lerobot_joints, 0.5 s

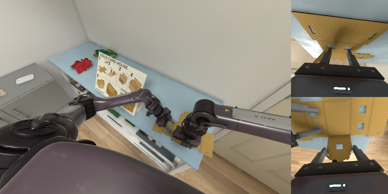R joints 87 25 -110 112 -71 -10 -4, 359 -66 869, -1 0 -100, -1 -100 0, 87. L joints 39 35 -62 87 -55 -3 29, 449 3 817, 0 -68 -74, 100 -1 0, 50. Torso joints 766. Base. Camera 122 33 1471, 56 26 -78, 42 -91 0
{"right_j1.pos": 87.3, "right_j2.pos": 25.2, "right_j3.pos": -110.2, "right_j4.pos": 112.3, "right_j5.pos": -71.1, "right_j6.pos": -9.9, "right_j7.pos": -3.7, "right_grip.pos": 79, "left_j1.pos": 39.3, "left_j2.pos": 35.1, "left_j3.pos": -62.4, "left_j4.pos": 87.3, "left_j5.pos": -55.4, "left_j6.pos": -2.9, "left_j7.pos": 28.7, "left_grip.pos": 46, "t1.pos": 766.3, "forward.pos": 0.0, "left.pos": 0.0, "turn_left.pos": 0.0}

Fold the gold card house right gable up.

{"right_j1.pos": 88.2, "right_j2.pos": 25.1, "right_j3.pos": -109.9, "right_j4.pos": 110.6, "right_j5.pos": -71.0, "right_j6.pos": -8.7, "right_j7.pos": -5.3, "right_grip.pos": 89, "left_j1.pos": 39.2, "left_j2.pos": 34.8, "left_j3.pos": -62.7, "left_j4.pos": 86.9, "left_j5.pos": -55.4, "left_j6.pos": -3.5, "left_j7.pos": 28.6, "left_grip.pos": 46, "t1.pos": 765.1, "forward.pos": 0.2, "left.pos": 0.0, "turn_left.pos": 0.0}
